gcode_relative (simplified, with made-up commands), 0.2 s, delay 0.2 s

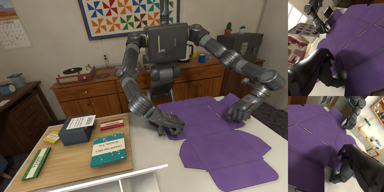R 605 -162 2, 7 10 -99, 4 99 10, 30, tips 16 16 107, 16 78 107, 7 44 74, -10 40 66, -21 39 59. L 607 157 1, 14 -10 -99, -3 99 -10, 30, tips 16 -16 107, 16 -78 107, 6 -44 74, -10 -40 66, -22 -39 60. Base. Camera 1023 -313 458, -87 9 -49, 16 98 -10

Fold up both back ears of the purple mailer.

T1 G91 G1 X-0.5 Y2.5 Z-0.5 A0.3 B-0.3 C0.0 S30.1
T2 G91 G1 X-0.2 Y-3.3 Z-0.2 A0.0 B0.0 C0.0 S29.9
